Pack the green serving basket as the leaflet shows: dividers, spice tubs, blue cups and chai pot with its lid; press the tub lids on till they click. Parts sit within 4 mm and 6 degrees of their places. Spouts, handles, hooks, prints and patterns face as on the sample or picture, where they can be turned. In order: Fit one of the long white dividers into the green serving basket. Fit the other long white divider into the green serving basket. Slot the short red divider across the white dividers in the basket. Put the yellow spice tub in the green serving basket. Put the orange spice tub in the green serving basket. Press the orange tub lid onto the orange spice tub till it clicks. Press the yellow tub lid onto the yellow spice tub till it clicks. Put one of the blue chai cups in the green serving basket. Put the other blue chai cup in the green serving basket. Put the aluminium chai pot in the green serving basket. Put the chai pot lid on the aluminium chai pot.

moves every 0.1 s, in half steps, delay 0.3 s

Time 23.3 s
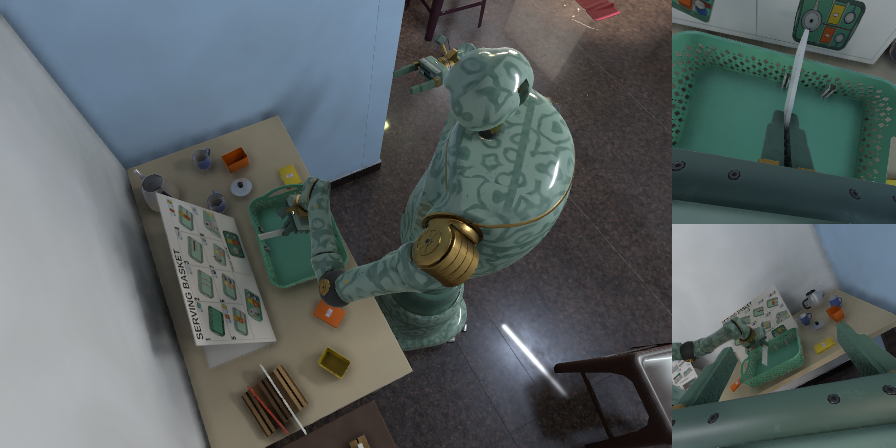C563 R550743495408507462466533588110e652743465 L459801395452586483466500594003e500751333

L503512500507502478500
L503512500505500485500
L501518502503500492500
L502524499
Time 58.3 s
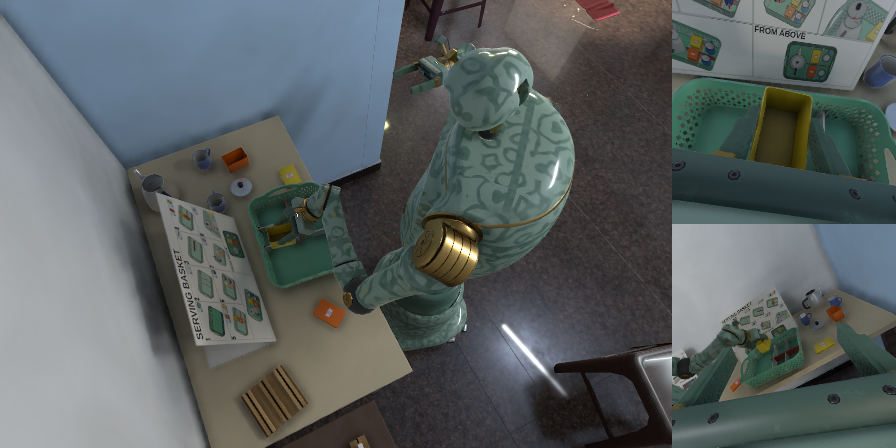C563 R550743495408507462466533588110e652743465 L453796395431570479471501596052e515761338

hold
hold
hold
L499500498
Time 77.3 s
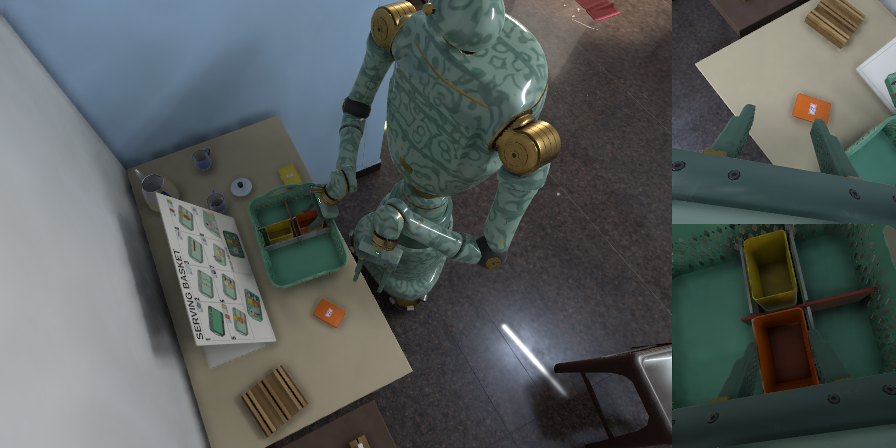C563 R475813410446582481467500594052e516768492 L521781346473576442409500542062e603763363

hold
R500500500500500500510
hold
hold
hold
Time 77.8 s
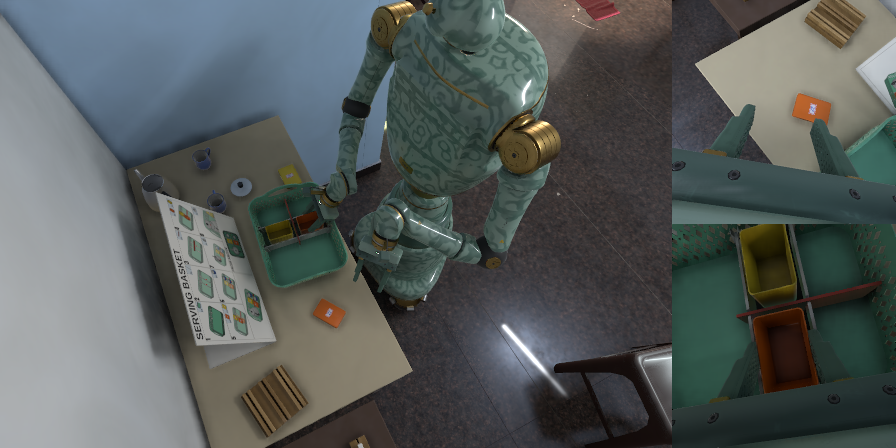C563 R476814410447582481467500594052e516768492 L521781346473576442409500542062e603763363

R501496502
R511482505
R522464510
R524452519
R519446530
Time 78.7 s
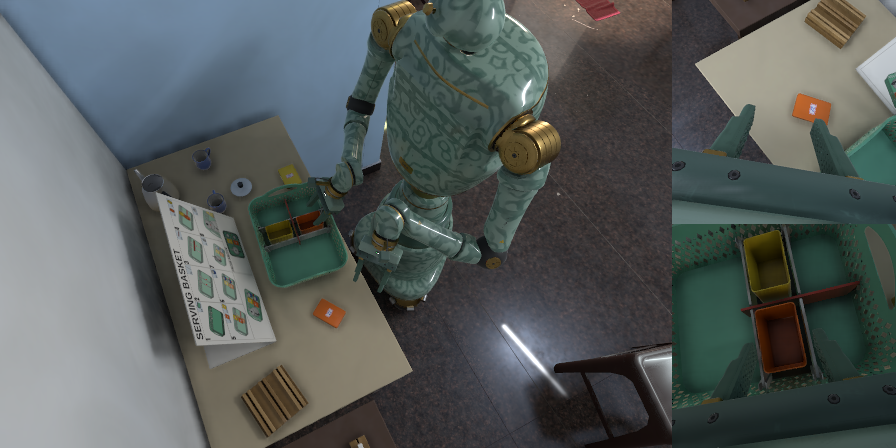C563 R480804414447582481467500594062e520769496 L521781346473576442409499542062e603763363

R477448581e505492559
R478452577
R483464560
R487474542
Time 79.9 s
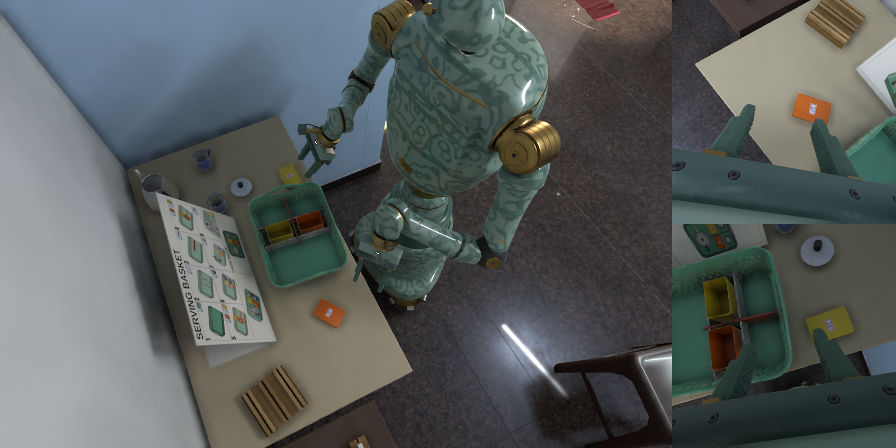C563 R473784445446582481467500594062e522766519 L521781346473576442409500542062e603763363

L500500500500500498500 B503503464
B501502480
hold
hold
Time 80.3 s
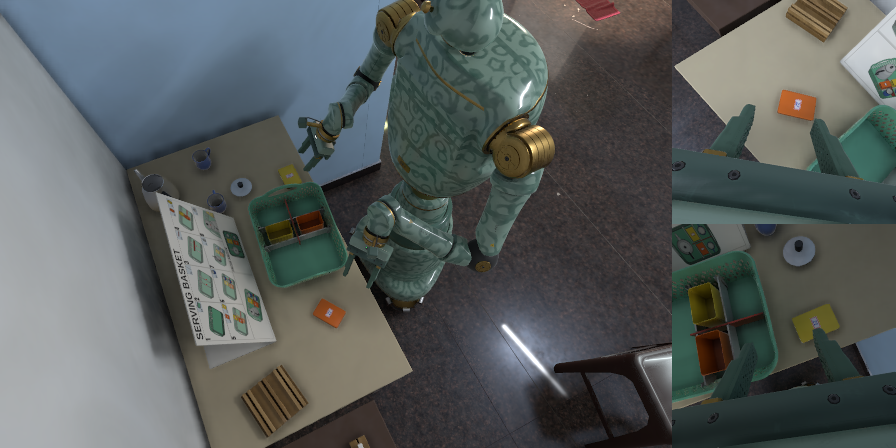C563 R473784452445582486475500597062e527766523 L512781350468576444413500550062e595763360

hold
hold
hold
hold
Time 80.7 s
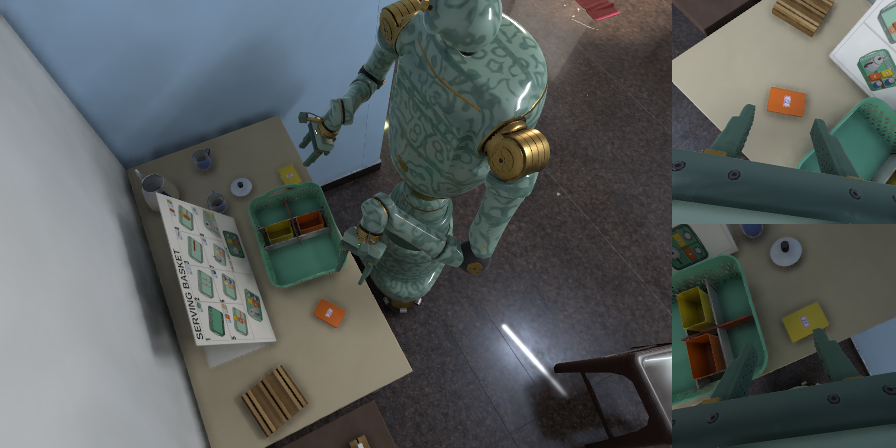C563 R473784456444582488479500598062e530766524 L508781352466577446415500553062e591763359

R498500502 L499504496496508503515
R496500503500502500500 L495508491491516507500
R497498504 L492512487487522510500
L488514484486528512500
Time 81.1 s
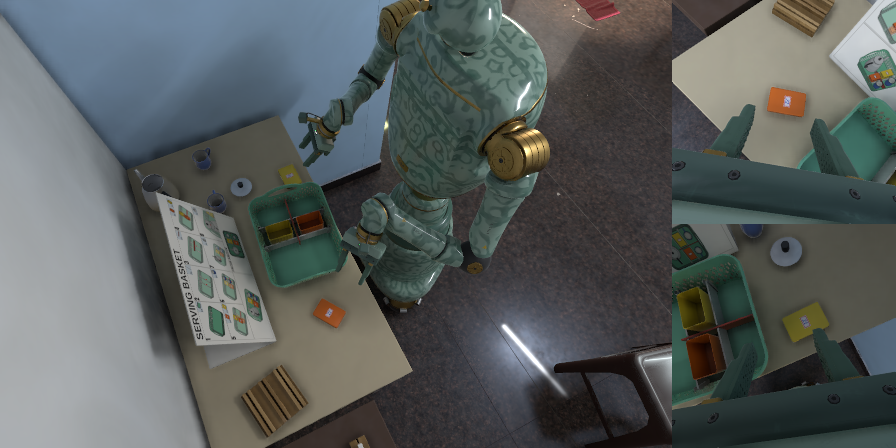C563 R473784456444582488478500598062e530766524 L508781352466577445415500553062e592763359

L488516484486532512500
L488518484486534514500
L490520485488534515500
L490520485490534515500
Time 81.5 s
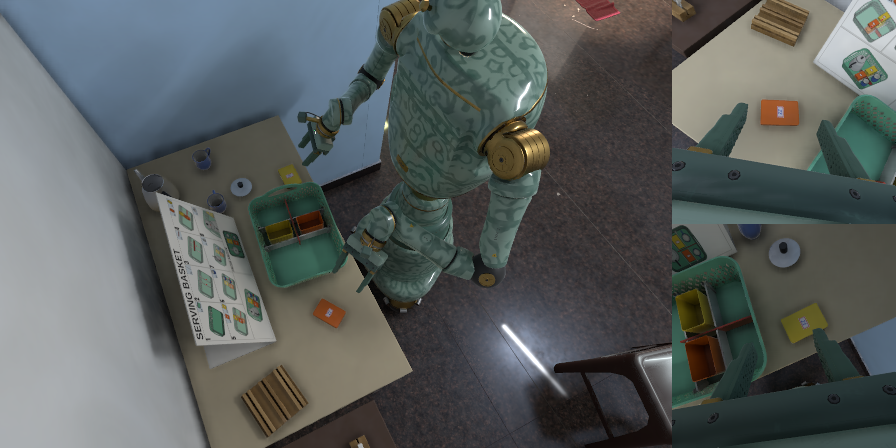C563 R472784456444582488479500598062e530766524 L506784349451568446426500567077e597757348

L490520487490536513500
L490520487492538511500
L490522485495538509500
L490524485497538508500
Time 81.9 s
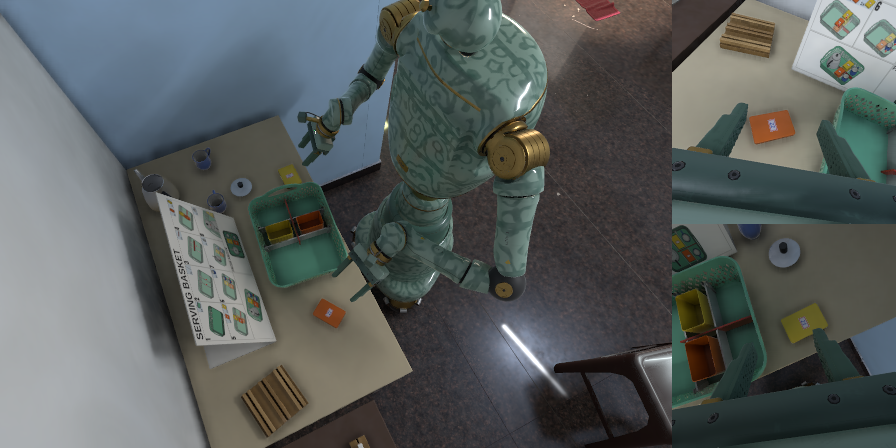C563 R472784456444582488479500598062e530766524 L504789345432557455445500583077e604748337

L490526487499538504500
L494528487500538500500
L494526487501538496500
L494528487503538492500
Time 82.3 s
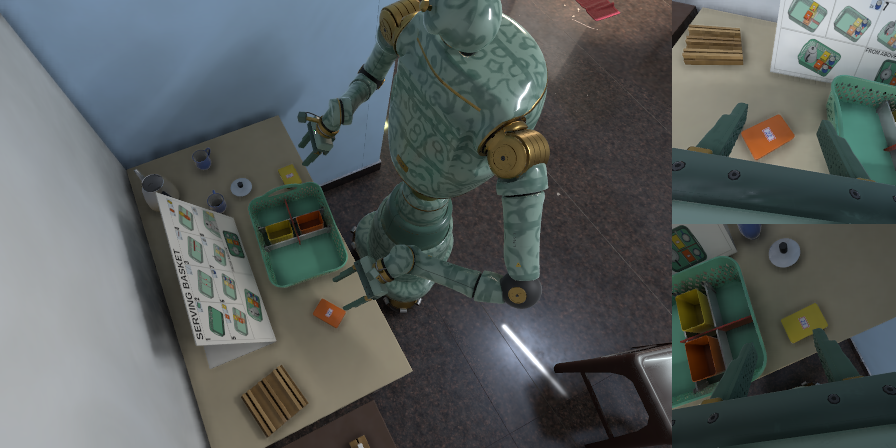C563 R472784456444582488479500598062e530766524 L502794342418551474470501595077e608740330

L495528489501538490500
L497528490502536488500
L499528490500534484500
L499526490498534482500
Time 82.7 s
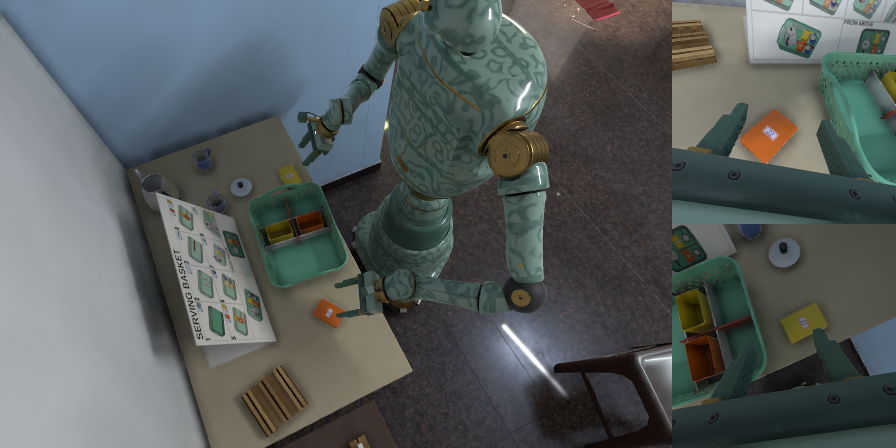C563 R472784456444582488479500598062e530766524 L500801339416555501502501600077e606732324

L500526488496534481500
L502526488495532479500
L502526488493530479500
L502524486492528481500
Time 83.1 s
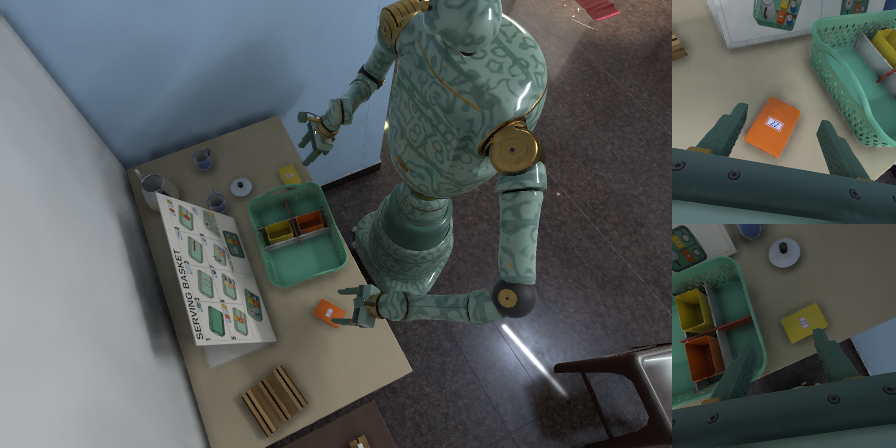C563 R472784456444582488479500598062e530766524 L499806337425563518524500597077e597725321

L503520490494522485500
L503514492495516489500
L502506498497508494500
hold
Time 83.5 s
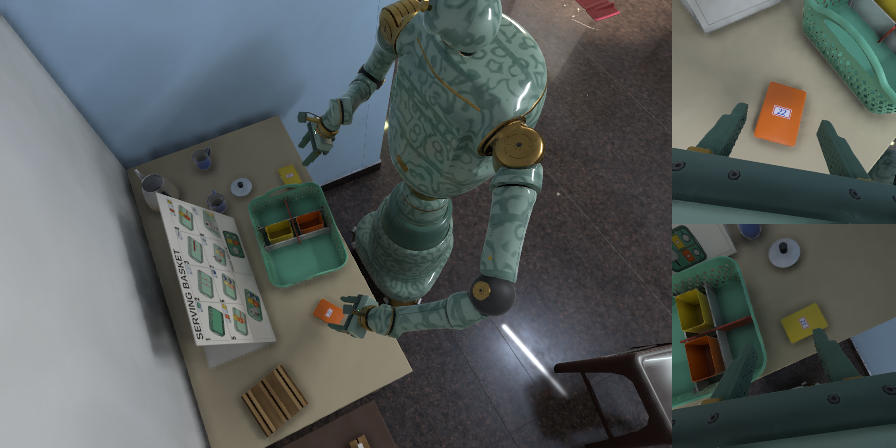C563 R472784456444582488479500598062e530766524 L500811333439574530544500590077e583717320

hold
L500500500
hold
L498502502
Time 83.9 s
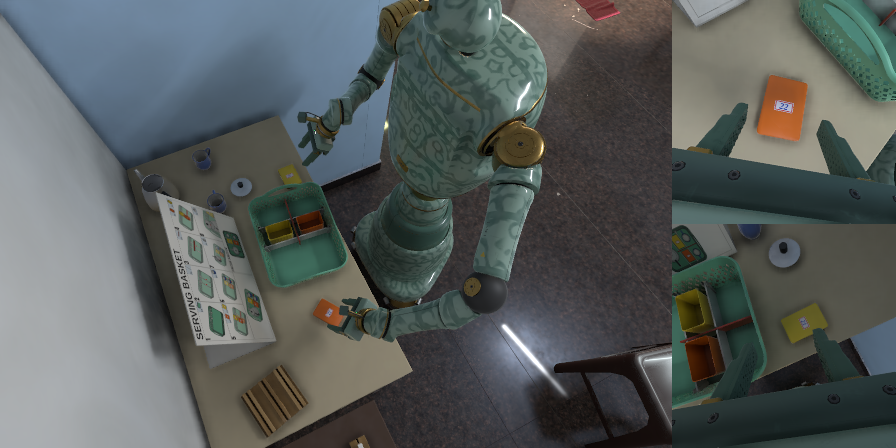C563 R472784456444582488479500598062e530766524 L500812333444577531549500587077e578715321

L491516507500502500500
L484532514
L478542517
L474542517
L476534515
L482524512
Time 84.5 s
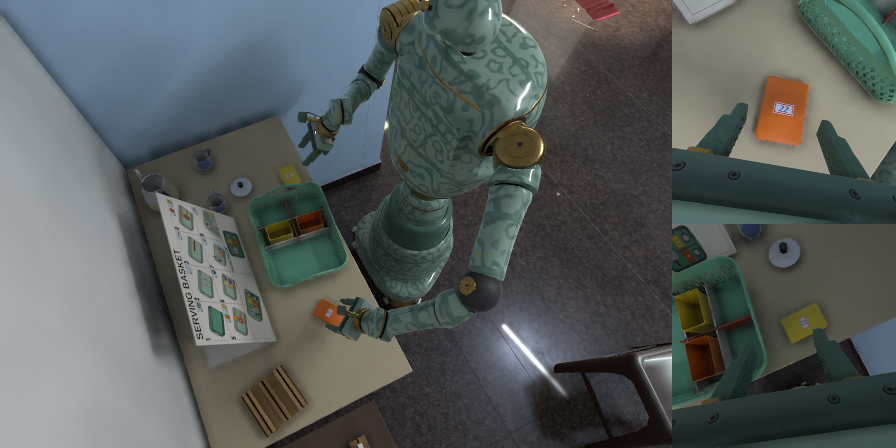C563 R472784456444582488479500598062e530766524 L498816334444577532550500587077e576719323

L491512507
hold
hold
hold
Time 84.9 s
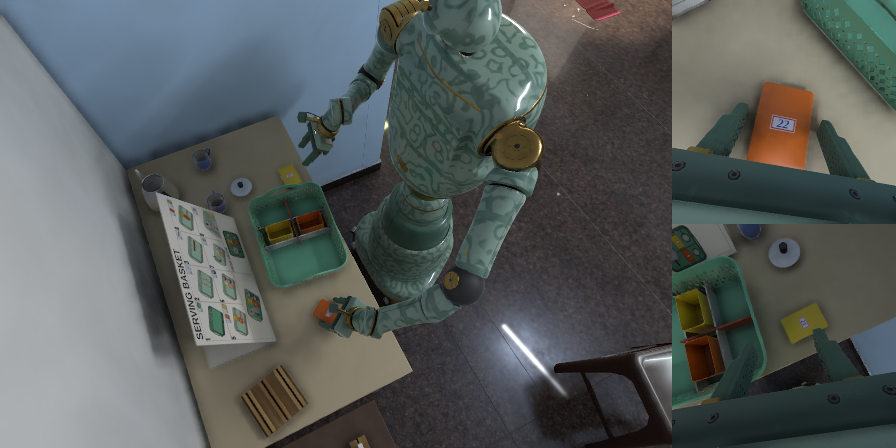C563 R472784456444582488479500598062e530766524 L492824338444576532550500587077e570727329

L500500500500500500470
hold
hold
hold
hold
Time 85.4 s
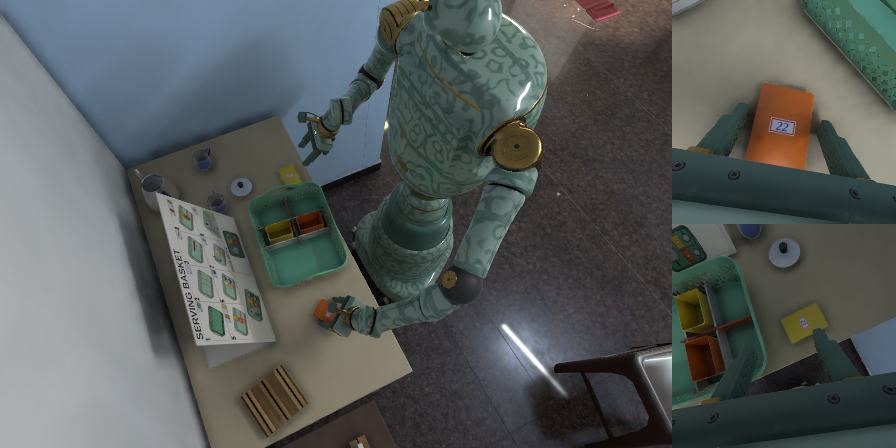C563 R472784456444582488479500598062e530766524 L492824338444576532550500587059e570727329

hold
L502480500
L499458504502498500500
L496434514503496504500
L496420530505492509500
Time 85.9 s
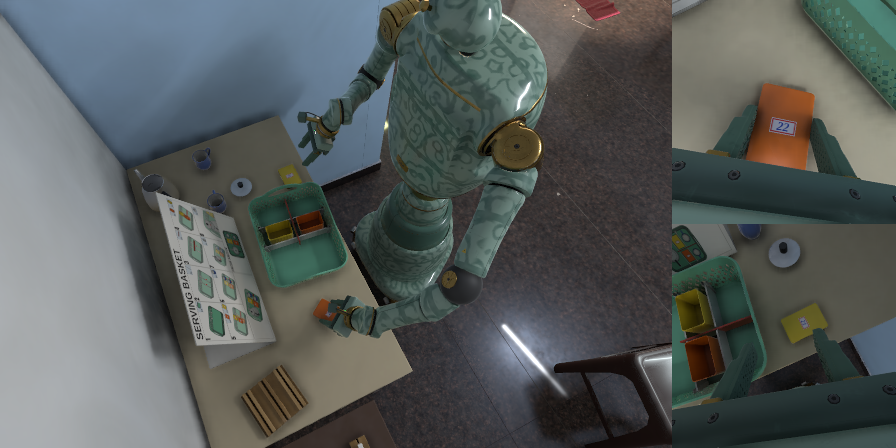C563 R472784456444582488479500598062e530766524 L493822338444576532550500587058e570726328

L494410542506488515500
L493410552508484517500
L492428563509482521500
L490448575511478524500
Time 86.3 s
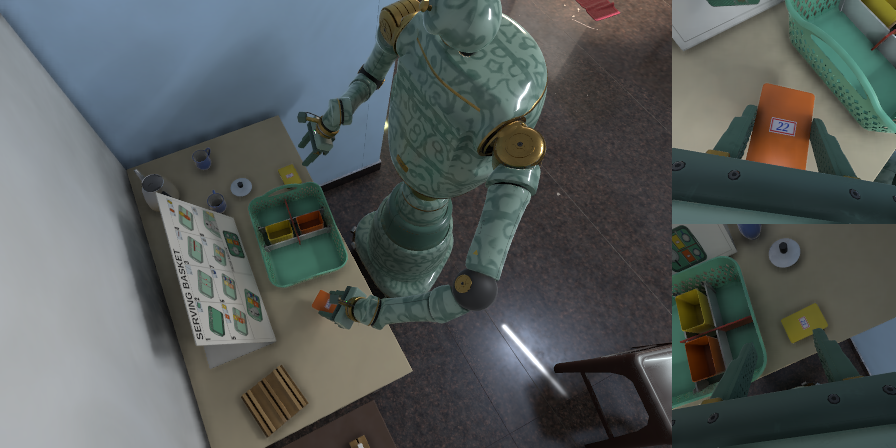C563 R472784456444582488479500598062e530766524 L492809342439573531545500589058e574717323

L491468584509474523500
L492482588505472521500e533586527
L492492592504470517500e513590538
L493496596502468512500e490586547
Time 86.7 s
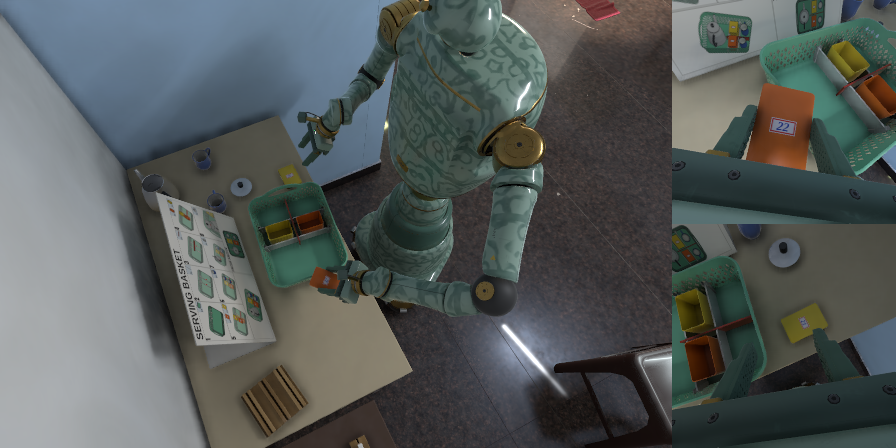C563 R472784456444582488479500598062e530766524 L490795359423559523529500596058e585719320

L495502598499466504500
L497508598501466496500
L498510594500468488500
L500512591500470482500
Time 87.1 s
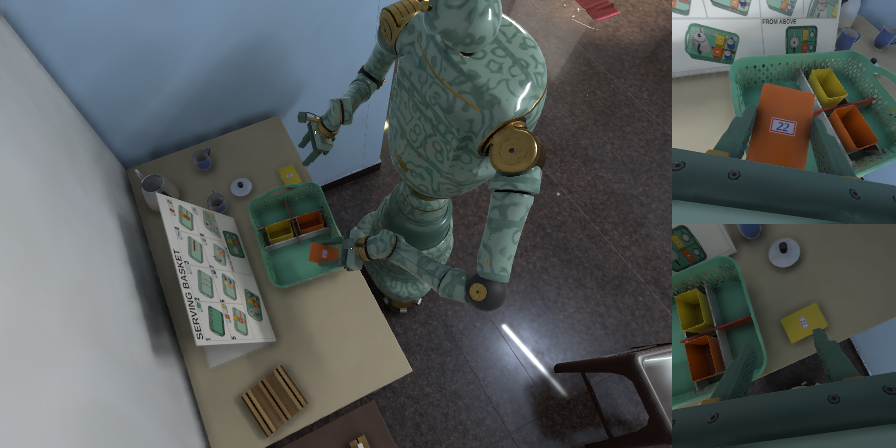C563 R472784456444582488479500598062e530766524 L489794379415553505506500600058e583737330

L503514585501472476500
L504512579503474474500
L505510571503478474500
L503510565505480476500
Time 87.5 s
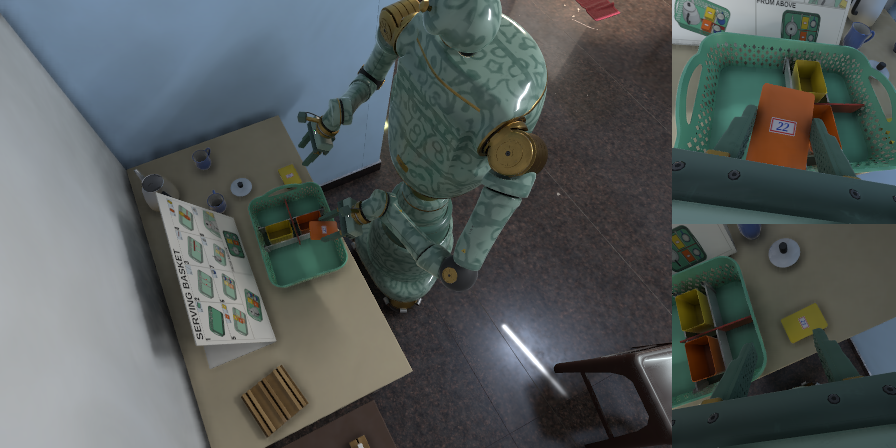C563 R472784456444582488479500598062e530766524 L488796397421561489486499599058e576749343

L504508549505484480500
L502506533504488486500
L502502516
L501500506
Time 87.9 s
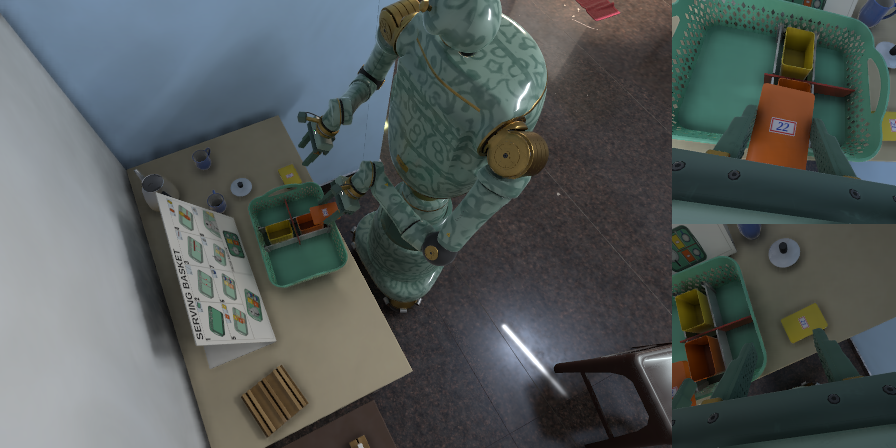C563 R472784456444582488479500598062e530766524 L489799412436574480470500595058e569759364

hold
hold
L485502492506500499500
L470506486514500498500
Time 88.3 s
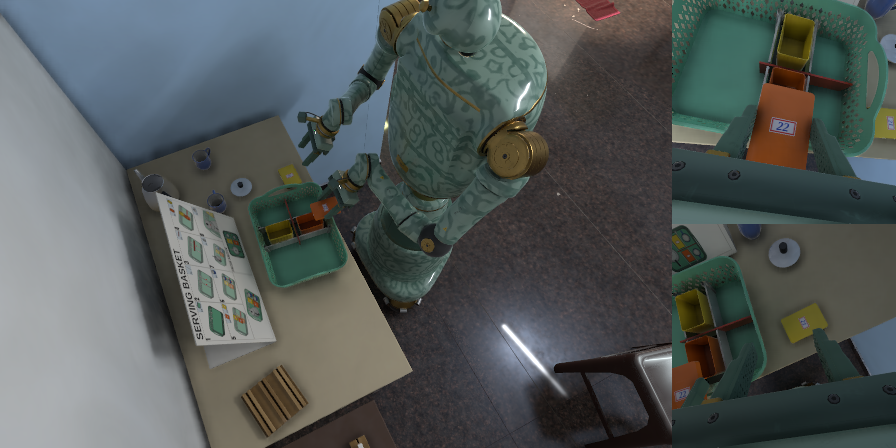C563 R472784456444582488479500598062e530766524 L489799415440577478466500594058e567761370

R500500500 L456510480519500494500
L449512477523500495500
L454512480521500497500
L466512485517500496500
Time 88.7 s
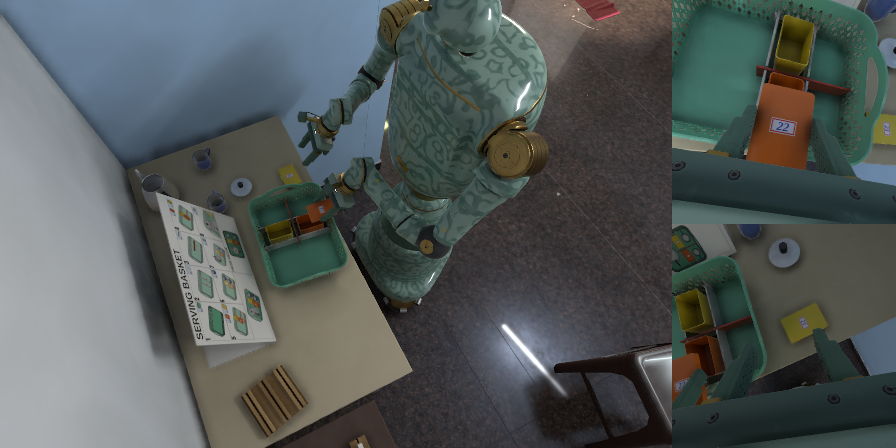C563 R472784456444582488479500598062e530766524 L485800414442579483466495594058e566759369

L481518491
L492522497
L500522500
L502518500502502500500
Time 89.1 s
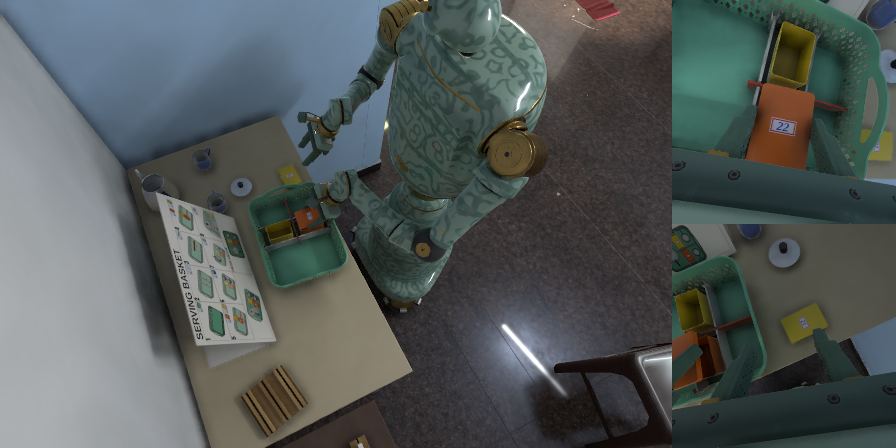C563 R472784456444582488479500598062e530766524 L476803410445583494465483592058e561755365

L500512500
L500510502500500500500
L503506508
L507502511498500502500
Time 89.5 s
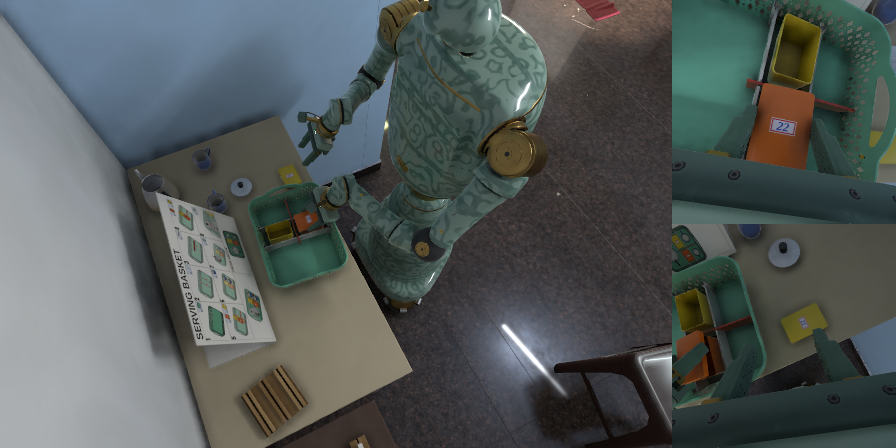C563 R472784456444582488479500598062e530766524 L475808409445583496466482592058e561755365

L507502509489500505500
L503506504479502505500
L502510502473502506500
L500510502473500506500
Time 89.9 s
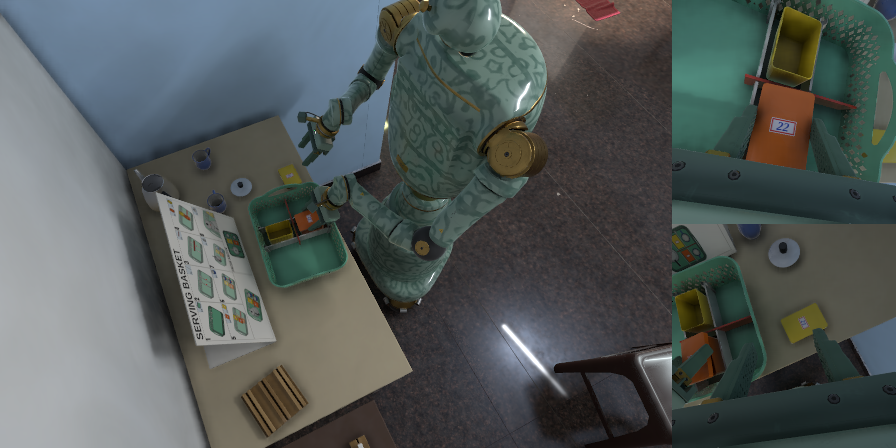C563 R472784456444582488479500598062e530766524 L476809411444582494466484593058e561756366

L500508500483500506500
L501504496
L501504496500500500500
L500502498
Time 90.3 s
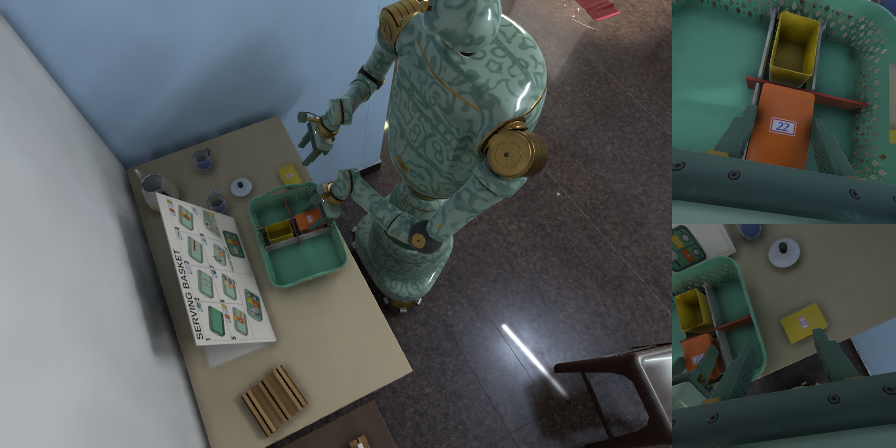C563 R472784456444582488479500598062e530766524 L476811411440577479467500595058e560757372

hold
hold
L500512500503500496500
L500520500503500494500
L502528500503500494500
